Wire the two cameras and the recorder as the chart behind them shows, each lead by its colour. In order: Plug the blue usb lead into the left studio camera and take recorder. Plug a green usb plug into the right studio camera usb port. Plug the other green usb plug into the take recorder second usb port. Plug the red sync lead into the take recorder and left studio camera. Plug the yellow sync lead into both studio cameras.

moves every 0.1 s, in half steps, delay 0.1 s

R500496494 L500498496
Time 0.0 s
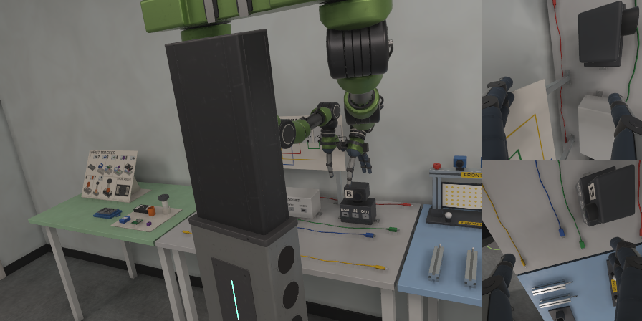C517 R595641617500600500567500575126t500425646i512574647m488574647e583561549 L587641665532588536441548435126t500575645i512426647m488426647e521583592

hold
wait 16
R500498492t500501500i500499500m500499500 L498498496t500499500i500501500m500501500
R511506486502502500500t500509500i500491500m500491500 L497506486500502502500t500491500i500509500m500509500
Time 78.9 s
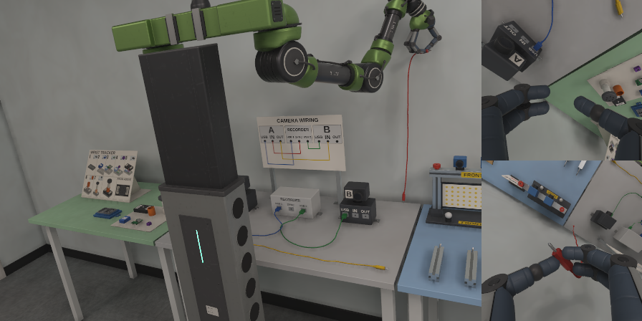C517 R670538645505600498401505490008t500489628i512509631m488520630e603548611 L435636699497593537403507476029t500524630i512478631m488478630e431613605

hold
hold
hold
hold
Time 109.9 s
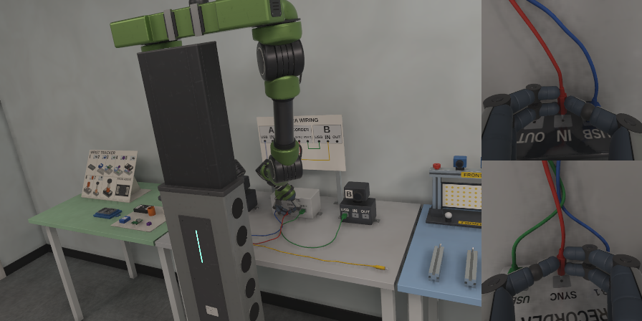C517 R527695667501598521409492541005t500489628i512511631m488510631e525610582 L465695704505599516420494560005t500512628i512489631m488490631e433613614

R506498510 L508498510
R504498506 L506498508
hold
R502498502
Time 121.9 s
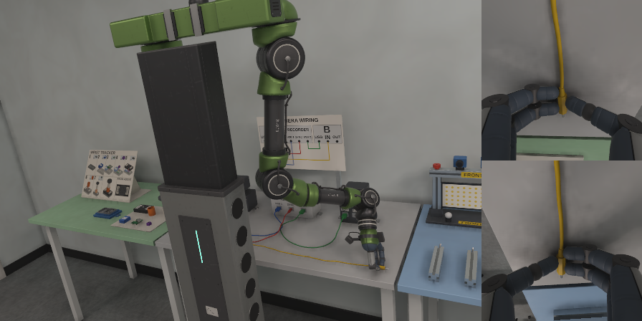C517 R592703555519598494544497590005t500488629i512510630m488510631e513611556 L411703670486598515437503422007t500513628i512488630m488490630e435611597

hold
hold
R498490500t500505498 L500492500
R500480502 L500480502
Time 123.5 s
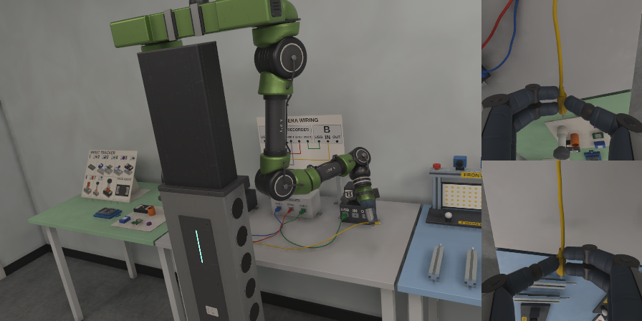C517 R594670580518598504515493599004t500489628i512510630m488510631e513611550 L428670679490598519416502445005t500512628i512489630m488490631e428610594

R466456551508448504500 L558460490498550502500
R464462547508448504500t500503499i500496498m500495497 L557464486498550502500t500497498i500503498m500504497
R464468543510448504500 L557470486498550502500
R464472543510448504500 L556474488498550502500
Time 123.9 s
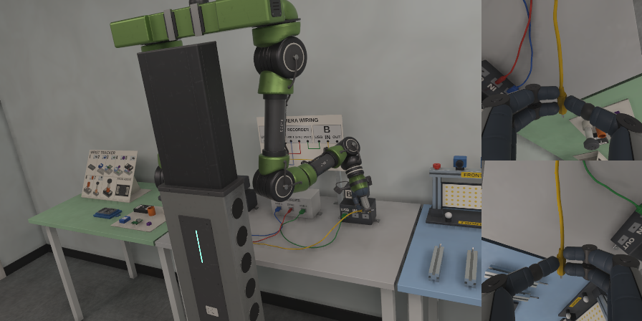C517 R590664588514598511491490599005t500488628i512510630m488510631e512610546 L436664677493598520406500466005t500512628i512489630m488490631e425609592

R466480543510448504500 L556480492498550502500m500504498
R468486545508448502500 L556486496498550502500
R472494547508450502500 L556496500498550502500
R476504549508450504500 L556506506500550502500
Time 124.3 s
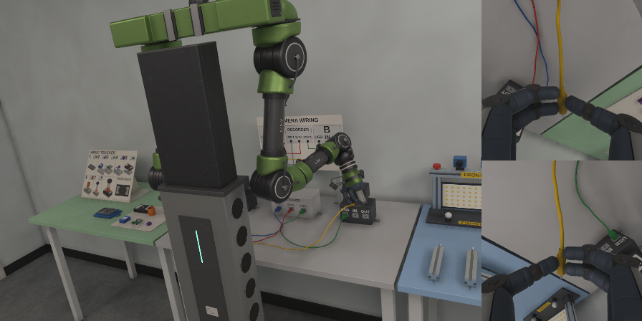C517 R584660596508598520461485591005t500488629i512510631m488510631e510609541 L446660676497598520400498496006t500512628i512489630m488490631e419609593

R482518553508450504500 L556522512500550502500
R488534556510448504500 L557538520498552502500
R496558562510448504500 L555562530498552504500
R505578566510448504500 L556582542498550502500
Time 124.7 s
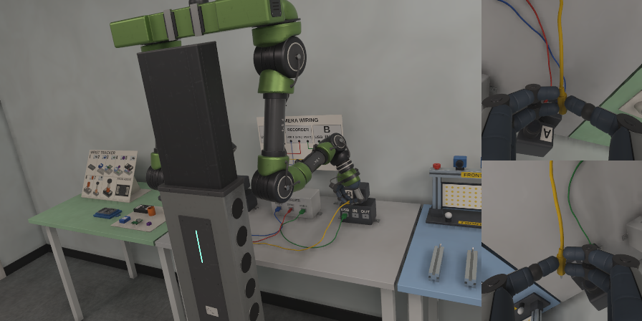C517 R581663605499597525438480576005t500488629i512510631m488510631e512609541 L455664678501598520403496523006t500512628i512489630m488490631e418609597

R513596572508448502500 L556600550500550502500t500495498i500504498
R519604573508450502500t500504498i500495497m500494497 L556606554500548502500m500505497
R519602571508456502500t500505498m500494496 L550602552500544502500t500494497i500505498m500506497
R521594565508462502500 L544590548500536502500
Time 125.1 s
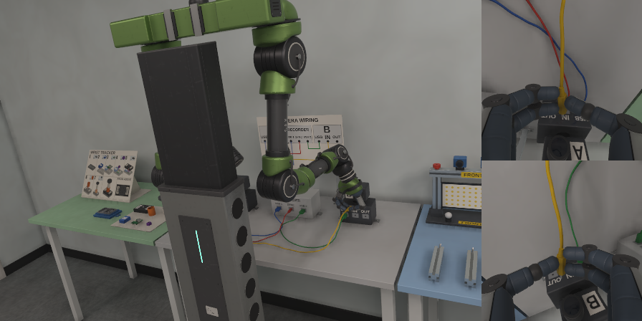C517 R583678616490596528420476555005t500488629i512510630m488510631e518611547 L464679686504598518413495548005t500512629i512489630m488490631e423611603

R520578557506474502500 L536572545500524500500
R522562551504482500500 L532558541500516500500
R522548545 L526546539
R520538539 L521538535
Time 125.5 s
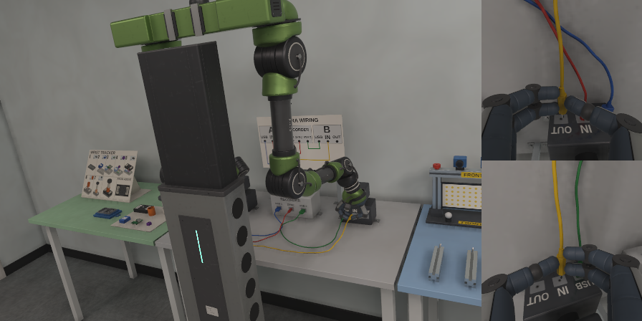C517 R586690625485595528413474542005t500488629i512510631m488510631e524613554 L470691693506598517420494560005t500512628i512489630m488490631e429613610

R513526528 L515526525t500496498i500504498m500505497
Rt500503499i500496497m500495497 Li500503498m500504497
hold
hold
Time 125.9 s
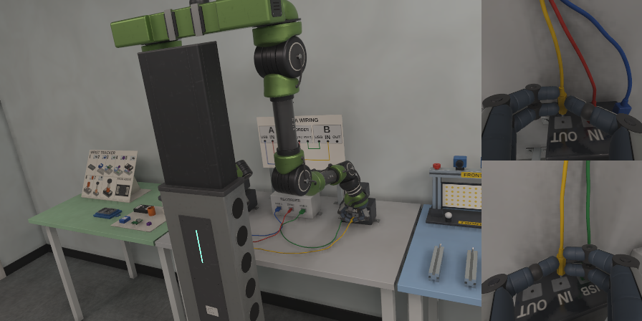C517 R588694630485595529413474541005t500488629i512510630m488510631e527613558 L473695697506598517421494561005t500512629i512489630m488490631e432613613

R500500498 L500498500
R500500498
hold
R504498504 L502498506
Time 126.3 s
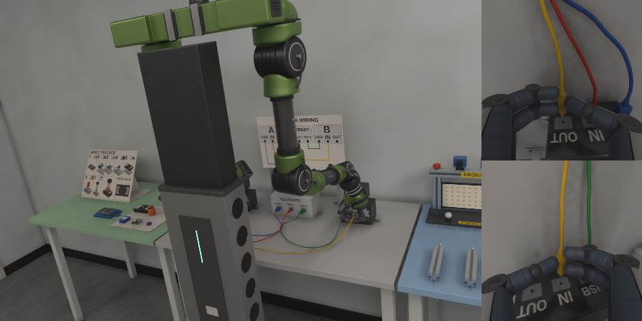C517 R588695630485595529413474541005t500488629i512510630m488510631e527613558 L473695697506598517421494561005t500512629i512489630m488490631e432613613

R508498508502498498500 L504498510
R508496510 L507496514498500500500
R508498510 L506498512
R508498512 L506498512
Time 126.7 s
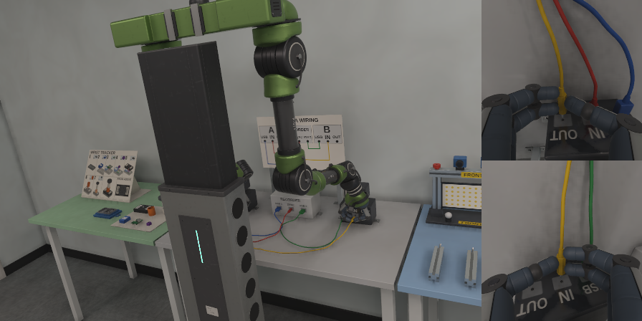C517 R589694631486595529412474540005t500488629i512510630m488510631e528613559 L474695699506598517421495561005t500512629i512489630m488490631e433613615

R506498512 L506500510
R504498510 L504498508
R502498504
Li500504498
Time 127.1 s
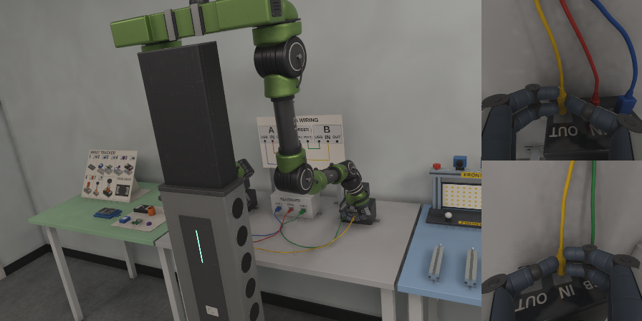C517 R590694633486595529412474540005t500488629i512510630m488510631e529613560 L474695700506599516421495561005t500512628i512489630m488490631e434613616

Li500505498m500506497
Lt500495498
hold
Rt500505497i500494497m500493496 L502498504t500493496i500507496m500508496
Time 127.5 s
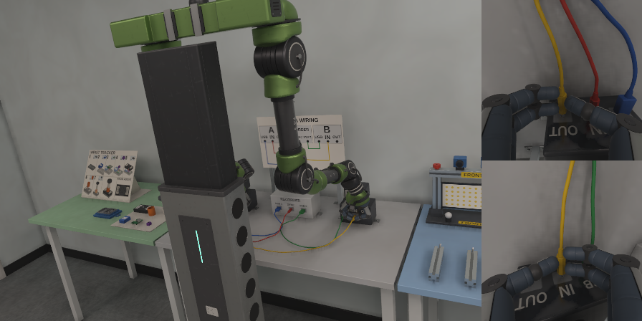C517 R591694633486595529412474540005t500488629i512510630m488510631e529613560 L474695700506599516421495561005t500512629i512489630m488490631e434613617

R502498504t500512493i500489494m500488493 L504498508t500486491i500512493m500513492
R504498510t500519486i500484489m500483488 L506496512t500480485i500517489m500518488
R507496514t500519485i500483488m500481487 L509496514
R509496516t500518485m500481487 L511496518t500483487i500518488m500519486
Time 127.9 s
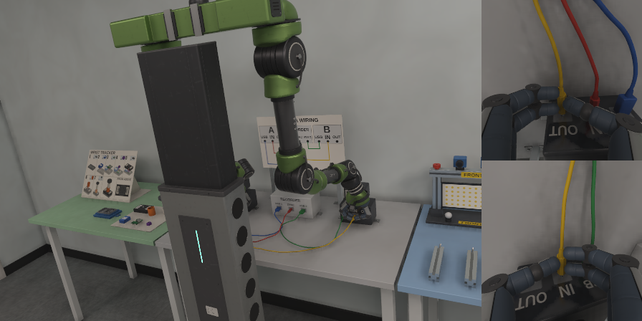C517 R591694633486595529412474540002t500491627i512510631m488510631e530613561 L475695700506599516421495561003t500509627i512489630m488490631e435613617

R511496518t500518486i500482489 L511496518t500482486i500517490m500518488
R511494518 L511494520502500500500
R511496520 L513496524
R511498522 L515498525
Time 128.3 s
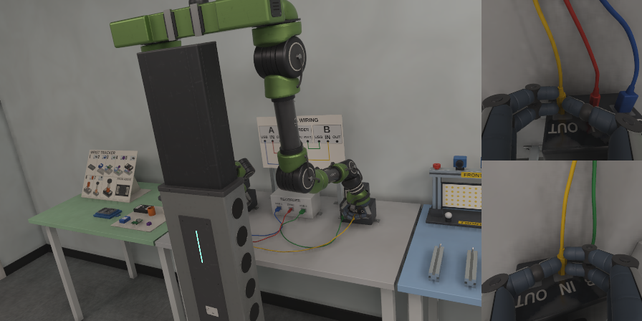C517 R592694634485595529412474540002t500491626i512510630m488510632e531613562 L475695701505599515421495561003t500509626i512489630m488490631e436613618

R511498522
L513498522
hold
hold
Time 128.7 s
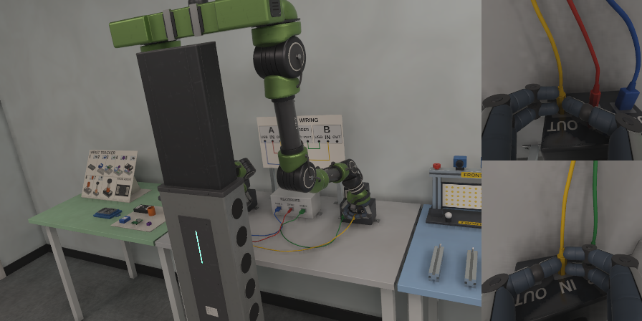C517 R592695635485595529412474540002t500491626i512510631m488510631e532613563 L476695703505599516421494561003t500509626i512489630m488490631e437613620

R506498512 L508498512
R504498506 L504498508
R502500500500500500500 L502498502
R500500496 L498498498
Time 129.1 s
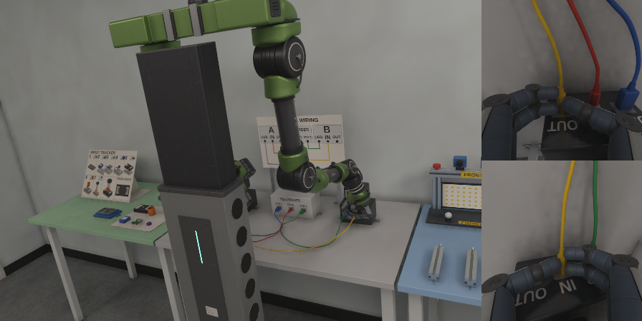C517 R592695635486595529412474540002t500491626i512510631m488510631e532613563 L476695703505599516421494561003t500509626i512489630m488490631e436613619

hold
hold
hold
hold
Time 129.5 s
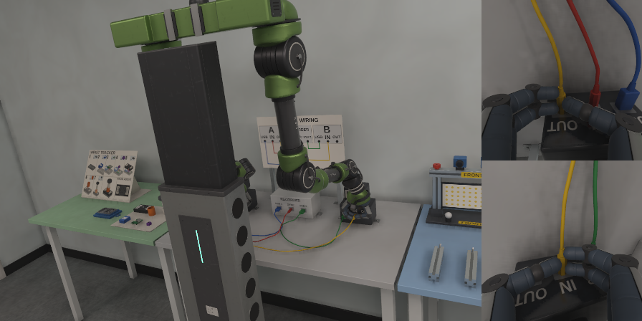C517 R592695635486595529412474540002t500491626i512510631m488510632e531613563 L476695703505599516421494561003t500509626i512489630m488490631e436613619

Rt500515489i500485490m500483489 Lt500490494i500509495m500510494
Rt500505496i500494495m500493494 Lt500500499i500501500m500501500
Rt500493502i500506499m500505498 Lt500502500i500499500m500499500
Rt500488503i500510500m500510499 Lt500503500i500498500m500497500
Rt500487504i500510500m500510500 Lt500504500i500497499m500496499
Lt500509501i500492499m500490499
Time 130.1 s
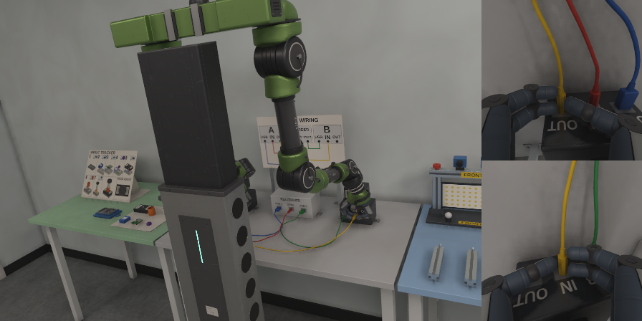C517 R592695635485595529412474540016t500483628i512517630m488516630e531613562 L476695702505599516421494561007t500512626i512487631m488488632e436613618

Rt500498500i500502500m500502500 Lt500509502i500492499m500492499
Lt500506502i500495500
Rt500501500 Li500499501m500499500
Lt500501501
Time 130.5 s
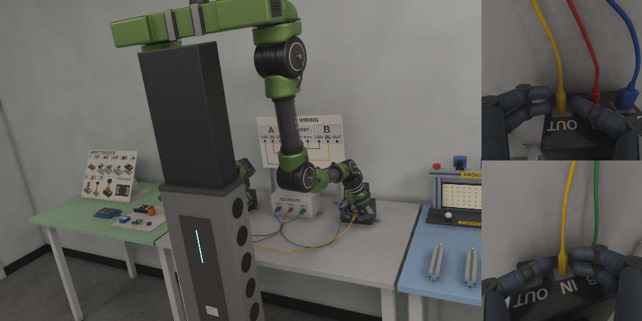C517 R592695635485595529412474540024t500479629i512520630m488520630e531613562 L476695703505598516421494561024t500520629i512479630m488480631e436613618

R496494494 L498496494
R492488488 L494490488
R489478480 L489482482
R487472476 L487476478
R481460469 L485468473
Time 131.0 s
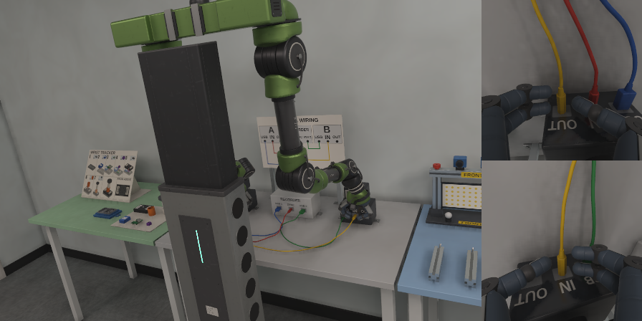C517 R591693633485595529412474540024t500479630i512520630m488520630e529613560 L475693701505598516421494561024t500521629i512480631m488480631e434613616

R474448461 L481458467
R458436462500502498500 L482446457500498498500
R437430470500504492500 L486436446500496496500
R413426485499508486500 L501428434502494492500
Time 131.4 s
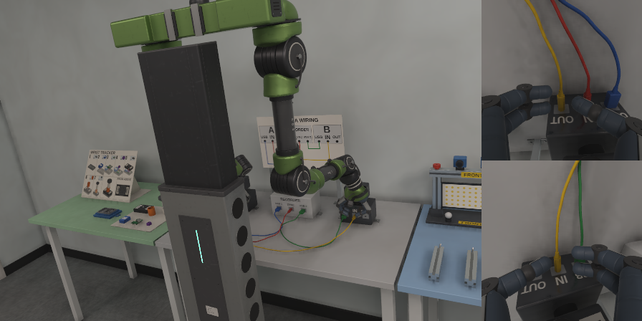C517 R587685628486595529412475541024t500479630i512520630m488520630e523612553 L472687696506598516420495560024t500521629i512480631m488480631e429613610

R392426500499510482500 L519422423503490486500
R380428513501512478500 L537422417505486482500
R377432519501512478500 L545422414505484478500
R387438518501510478500 L545430422503484480500
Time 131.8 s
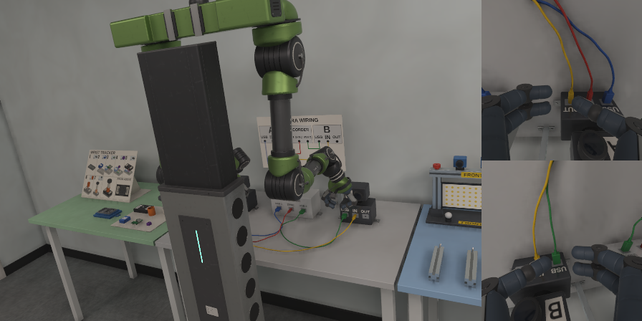C517 R573675628496596529412483545024t500479630i512520630m488520630e520611543 L474676686511598519418498557024t500521629i512480631m488480631e423612605

R405448516501508482500 L538442437501488482500
R432464513500506488500 L528460455502492488500
R460480508500504494500 L517478473500496492500
L508490488500498496500
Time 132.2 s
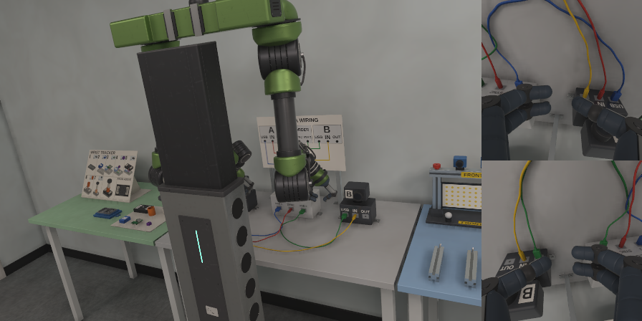C517 R557666631508595529413493550024t500479630i512520630m488520630e527610538 L481666675519596522414506550024t500521629i512480631m488480631e416610603

hold
L500498498
hold
hold
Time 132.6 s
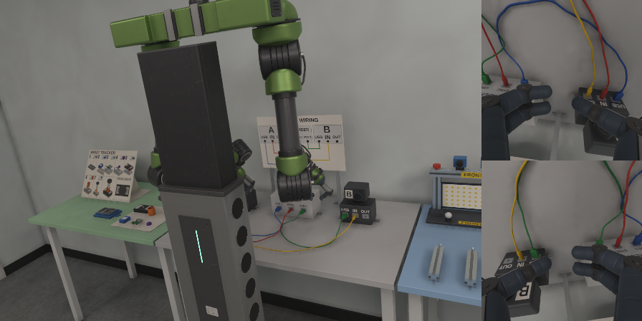C517 R556665631509595529414493550024t500479630i512520630m488520630e527610538 L482665674520596522414507550024t500521629i512480631m488480631e416610603

hold
hold
hold
hold
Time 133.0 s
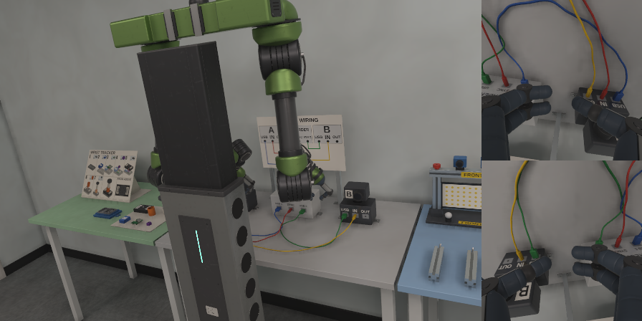C517 R555665631509595529414493550024t500479630i512520630m488520630e527610538 L482665674520596522414507550024t500521629i512480631m488480631e416610603

hold
hold
hold
hold
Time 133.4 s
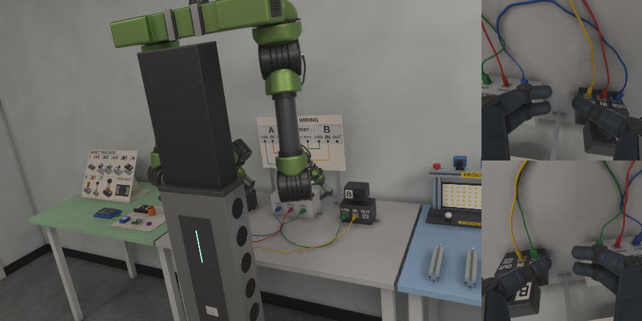C517 R555666631509595529414493550024t500479630i512520630m488520630e527610538 L482665674520596522414507550024t500521629i512480631m488480631e416610603

done
